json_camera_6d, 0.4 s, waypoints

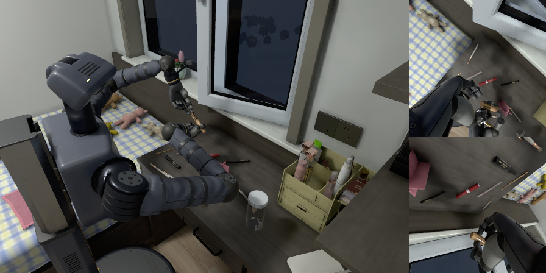R -3 -40 1230, 79 -38 48, -34 37 86, 3, tips 17 33 106, 18 58 108, 7 45 63, -10 43 56, -22 41 51. L -65 -122 1245, 51 83 -21, 14 -33 -93, 32, tips 15 -23 125, 24 -70 125, 6 -70 125, -10 -40 66, -21 -39 60. Base. Camera 880, 0 -82 -57
{"right": {"position": [-0.003, -0.040, 1.230], "rotation": [0.510, 0.844, -0.165, -0.338, 0.373, 0.864], "gripper": 0.003, "thumb": [0.017, 0.033, 0.106], "index": [0.018, 0.058, 0.108], "middle": [0.007, 0.045, 0.063], "ring": [-0.010, 0.043, 0.056], "little": [-0.022, 0.041, 0.051]}, "left": {"position": [-0.065, -0.122, 1.245], "rotation": [0.848, -0.446, 0.286, 0.143, -0.326, -0.934], "gripper": 0.032, "thumb": [0.015, -0.023, 0.125], "index": [0.024, -0.070, 0.125], "middle": [0.006, -0.070, 0.125], "ring": [-0.010, -0.040, 0.066], "little": [-0.021, -0.039, 0.060]}, "base": [0.000, 0.000, 0.000]}

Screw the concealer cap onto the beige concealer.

{"right": {"position": [-0.003, -0.039, 1.230], "rotation": [0.511, 0.843, -0.166, -0.339, 0.375, 0.863], "gripper": 0.000, "thumb": [0.018, 0.039, 0.104], "index": [0.019, 0.052, 0.105], "middle": [0.007, 0.045, 0.063], "ring": [-0.010, 0.042, 0.056], "little": [-0.021, 0.040, 0.052]}, "left": {"position": [-0.061, -0.114, 1.244], "rotation": [0.844, -0.454, 0.285, 0.138, -0.329, -0.934], "gripper": 0.032, "thumb": [0.015, -0.023, 0.125], "index": [0.024, -0.070, 0.125], "middle": [0.006, -0.070, 0.125], "ring": [-0.010, -0.040, 0.066], "little": [-0.021, -0.039, 0.059]}, "base": [0.000, 0.000, 0.000]}
